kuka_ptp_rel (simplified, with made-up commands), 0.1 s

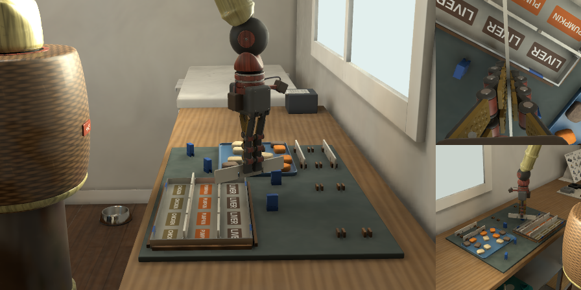R joints 9 35 40 81 0 24 138, 592 -93 96, 1 0 -100, -55 84 -1, 3. Torso joints 423. Camera 583 -1284 487, -5 96 -28, 100 5 -2

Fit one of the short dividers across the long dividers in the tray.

PTP_REL {A1 2.36, A2 -0.56, A3 0.42, A4 0.79, A5 -0.08, A6 -0.46, A7 1.85}
GRIP(0.0)
